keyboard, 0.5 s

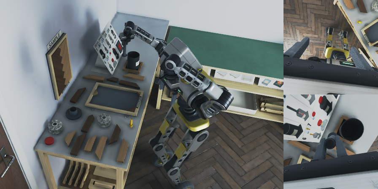R -56 1230 1891, -17 93 33, 90 1 43, 24. L 193 971 1039, 0 100 0, -43 0 90, 110. Base. Camera 1506, 4 68 73, 100 -6 0

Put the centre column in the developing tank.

R> d18 f2 w14 x6
